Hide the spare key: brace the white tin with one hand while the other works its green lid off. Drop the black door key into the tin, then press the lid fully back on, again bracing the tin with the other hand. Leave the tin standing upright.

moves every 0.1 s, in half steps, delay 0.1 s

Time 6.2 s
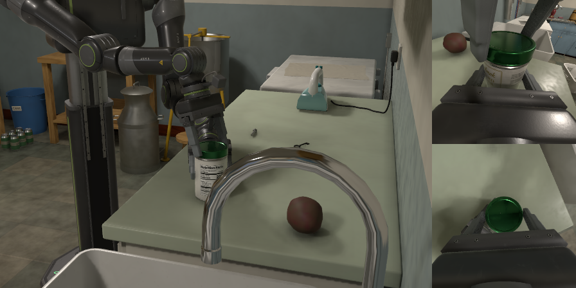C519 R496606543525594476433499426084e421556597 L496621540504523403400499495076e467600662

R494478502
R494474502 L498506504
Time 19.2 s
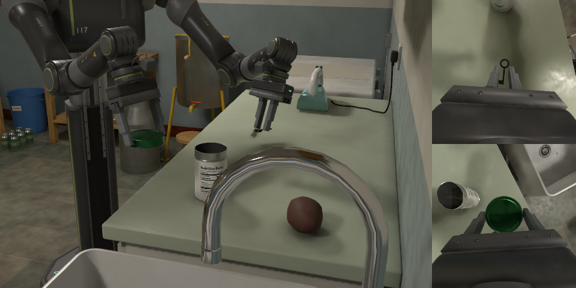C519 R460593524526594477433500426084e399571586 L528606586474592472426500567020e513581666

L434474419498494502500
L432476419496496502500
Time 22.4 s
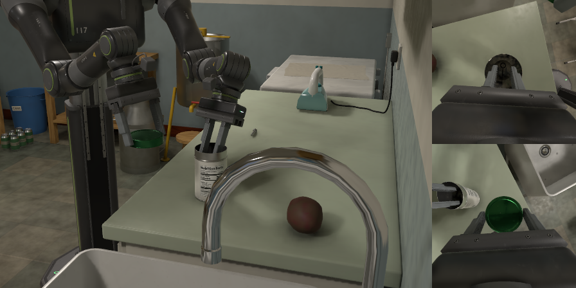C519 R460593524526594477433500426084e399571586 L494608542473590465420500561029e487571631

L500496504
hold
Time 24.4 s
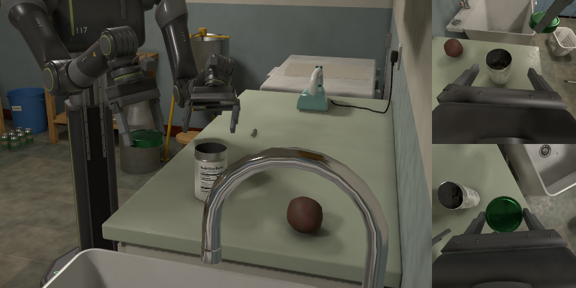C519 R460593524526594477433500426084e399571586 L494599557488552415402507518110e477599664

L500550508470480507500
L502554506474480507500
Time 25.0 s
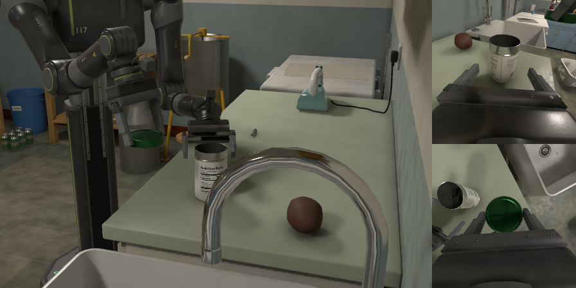C519 R460593524526594477433500426084e399570586 L495616558504525403400500496110e461606678

L500502500498498500500
hold
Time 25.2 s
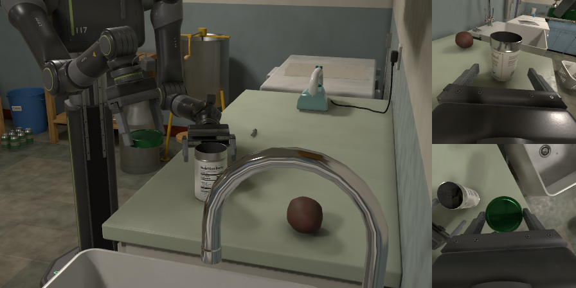C519 R460593524526594477433500426084e399570586 L495617558505524403400500495110e461606678

hold
L498498502
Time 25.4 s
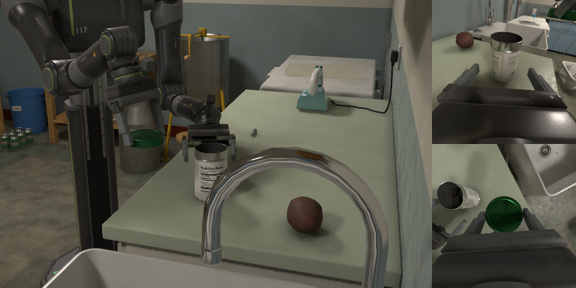C519 R460593524526594477433500426084e399570586 L495617558505524403400500495110e461606678

hold
L498500496
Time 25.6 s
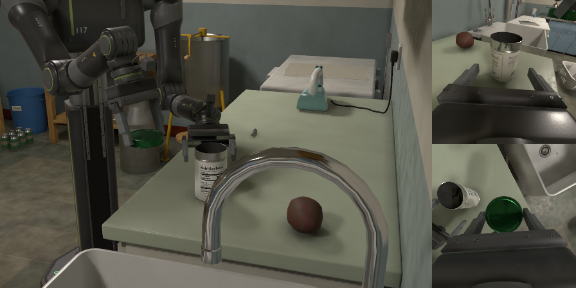C519 R460593524526594477433500426084e399570586 L495617558505524403400500495110e461606678

L498502486
L499504470
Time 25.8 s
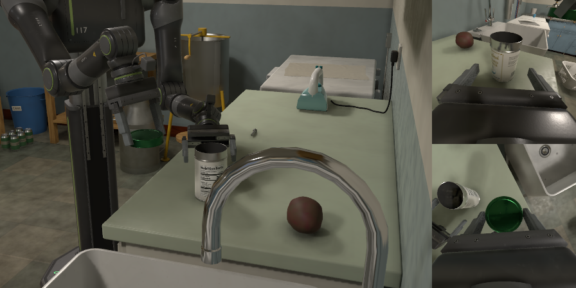C519 R460593524526594477433500426084e399571586 L495617557505524403400500495110e461606677

L501508454
L501512442
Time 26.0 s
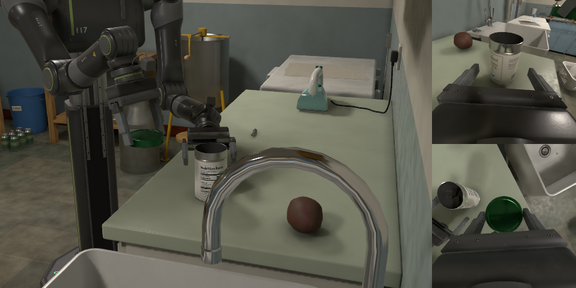C519 R460593524526594477433500426084e399570586 L495618552505524403400500495110e463605672

L501516436
L501512448500500500460
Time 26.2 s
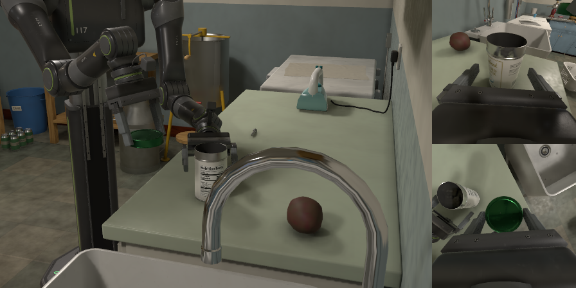C519 R460593524526594477433500426084e399571586 L495620544505524403400500495110e465602666

L501504472500500500460
L498500492500500500460
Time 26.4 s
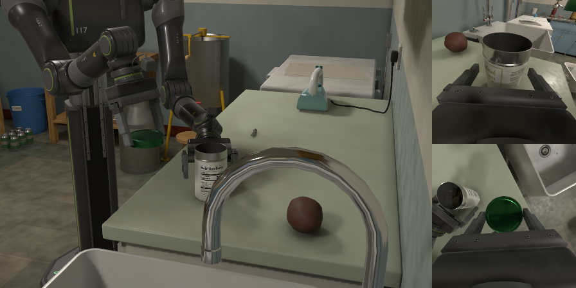C519 R460593524526594477433500426084e399571586 L496621540505524403400500495110e467601662

hold
L498496502500500500467
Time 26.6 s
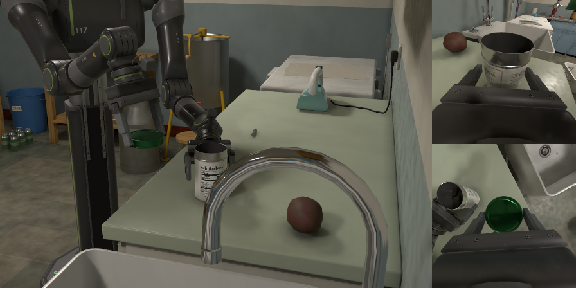C519 R460593524526594477433500426084e399571586 L495621540505524403400500495081e467600662

hold
hold
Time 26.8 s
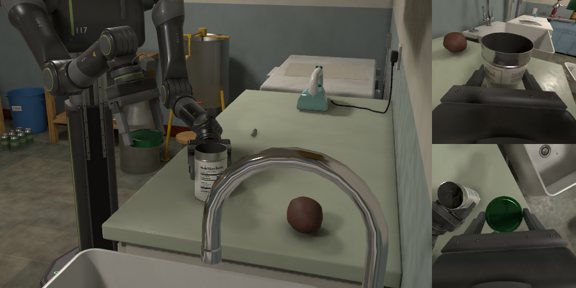C519 R460593524526594477433500426084e399571586 L495621540505524403400500495076e467600662

hold
hold
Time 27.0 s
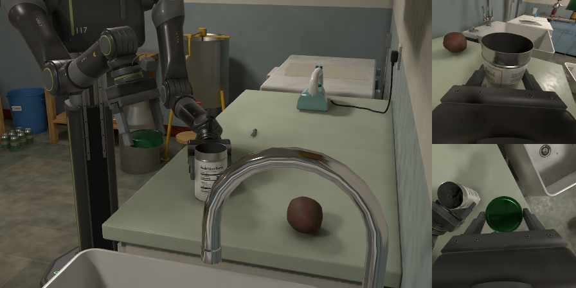C519 R460593524526594477433500426084e399571586 L496621540505524403400500495076e467600662

hold
hold
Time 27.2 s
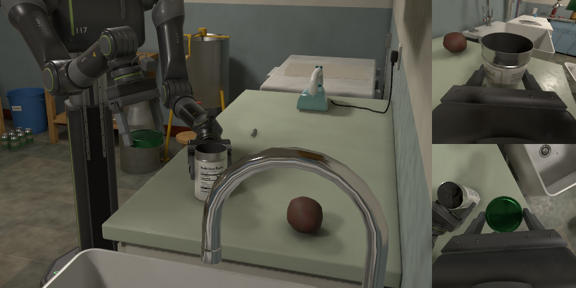C519 R460593524526594477433500426084e399571586 L496621540505524403400500495076e467600662

R514500510
R534502519
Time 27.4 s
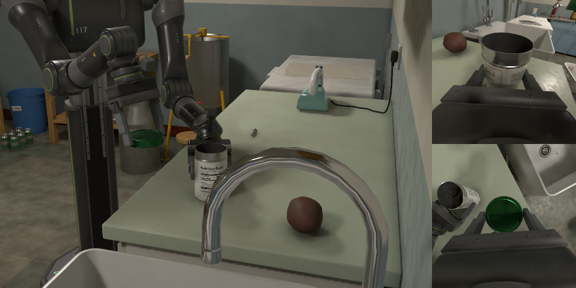C519 R460593524526594477433500426084e399571586 L496621540505524403400500495076e467600662

R557504533
R577508544
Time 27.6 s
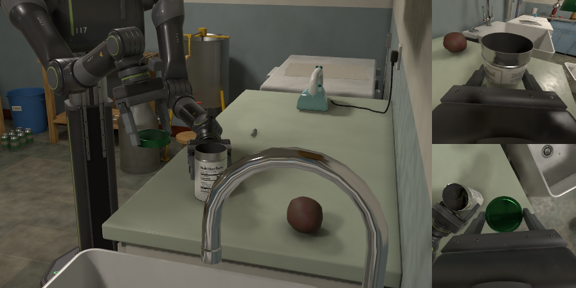C519 R465593527526594477433500426084e402570587 L495621540505524403400500495076e467600662

R591510550
R595510550
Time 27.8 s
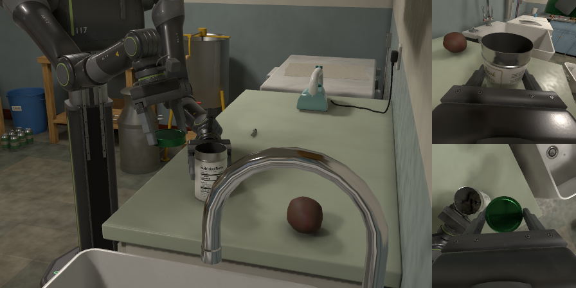C519 R477595533525594477433500426084e411565592 L496621540505524403400500495076e467600662

R589510548
R579510546
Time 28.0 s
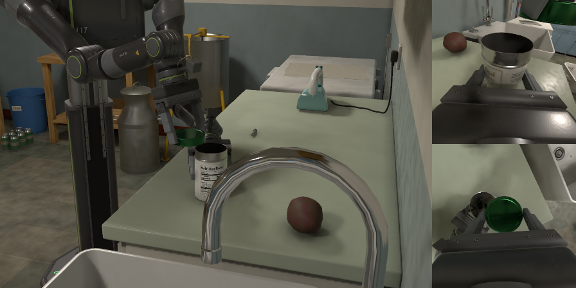C519 R488596538525594477433500426084e416560595 L496621540505524403400500495076e467600662

R553518531
R524524517
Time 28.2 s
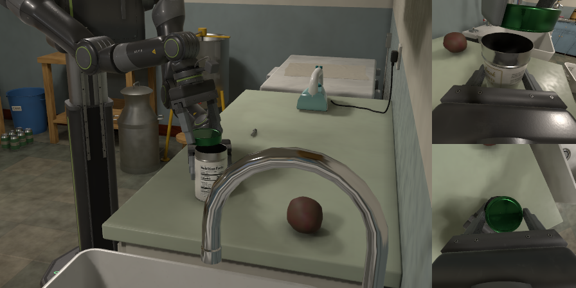C519 R494598542525594477433500426084e419557596 L496621540505524403400500495076e467600662

R504516506
hold
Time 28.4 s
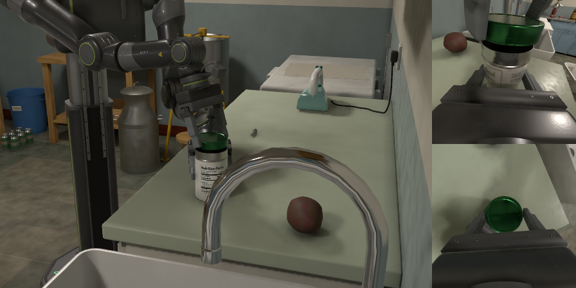C519 R496601543526594477433500426084e421555596 L496621540505524403400500495076e467600662

hold
hold
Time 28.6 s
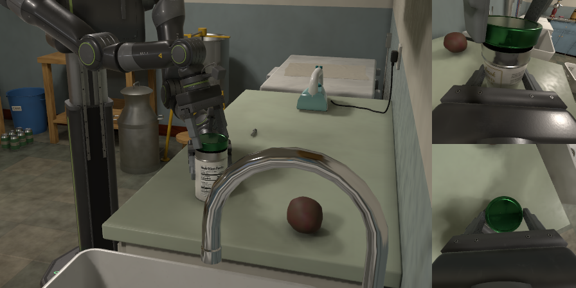C519 R496601542526594477433500426084e421555596 L496621540505524403400500495076e467600662

R496500504
R496504504
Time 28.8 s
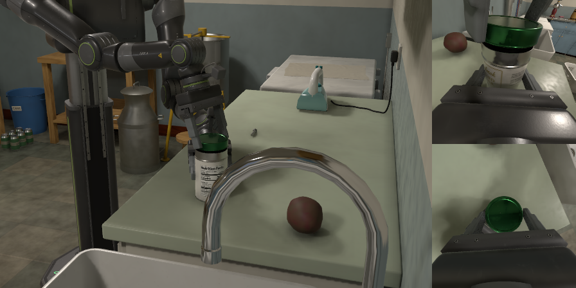C519 R496601542526594477433500426084e421555596 L496621540505524403400500495076e467600662

R496506502
R494506502
